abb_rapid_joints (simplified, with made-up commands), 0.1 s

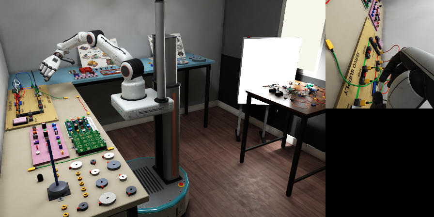R joints 64 57 53 -90 -113 57, 537 -518 973, 60 -2 -80, 23 96 15, 14, tips 24 42 155, 25 91 157, 9 62 106, -14 57 94, -30 55 84. Torso joints 529. Base. Camera 606 1499 1516, -41 -82 -39, -89 45 -2
MoveAbsJ [64.5,56.7,53.5,-89.9,-112.7,56.8], v10, fine, tool0;
g_MoveTo 13.6;
Set_thumb [24.3,41.7,154.6];
Set_index [24.5,91.5,156.7];
Set_middle [8.9,61.7,105.6];
Set_ring [-13.9,56.8,94.0];
Set_little [-30.0,55.4,84.3];
Set_torso [528.6];
Set_base [0.0,0.0,0.0];

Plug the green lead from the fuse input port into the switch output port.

MoveAbsJ [64.6,55.5,55.8,-90.6,-112.1,56.0], v100, fine, tool0;
Set_thumb [24.3,41.6,154.6];
Set_index [24.4,91.5,156.6];
Set_middle [9.2,61.7,105.1];
Set_ring [-14.0,57.6,93.3];
Set_little [-30.2,55.2,83.6];
